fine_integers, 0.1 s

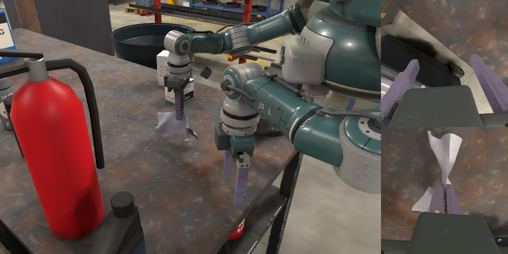R 393 -225 978, -2 -5 -100, -45 -89 5, 2. L 317 135 1011, 0 0 -100, 0 -100 0, 80. Camera 467 591 1440, -11 -84 -53, -99 13 1
39283,-22488,97768,30052,-7130,-90,226,31705,13465,101098,-31416,-2,7,8000

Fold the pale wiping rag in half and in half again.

39223,-21738,97769,30325,-8051,-61,0,31703,13457,101096,-31417,-3,4,8000
